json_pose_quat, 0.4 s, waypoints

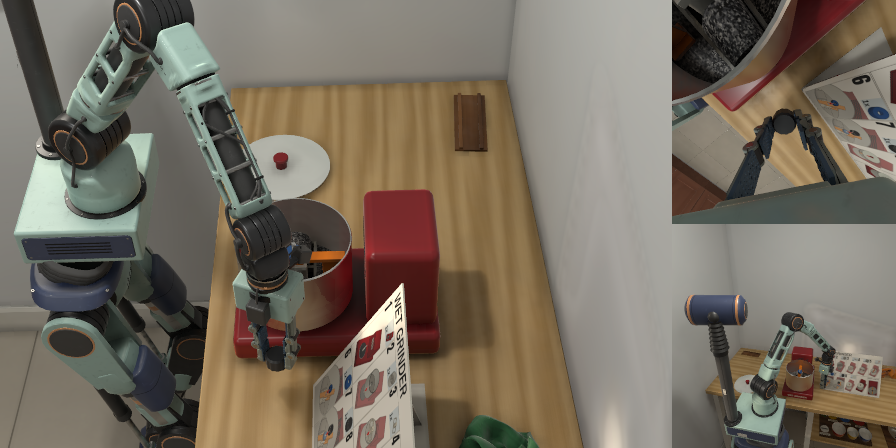R 350 -330 109, 0 -1 -100, 92 -40 1, 36. Base. Camera 476 -1382 1453, -1 71 -71, 100 -1 -3
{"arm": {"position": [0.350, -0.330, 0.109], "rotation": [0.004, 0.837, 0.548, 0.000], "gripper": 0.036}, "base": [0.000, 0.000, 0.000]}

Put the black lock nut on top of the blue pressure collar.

{"arm": {"position": [0.355, -0.297, 0.225], "rotation": [0.002, 0.747, 0.664, 0.002], "gripper": 0.000}}
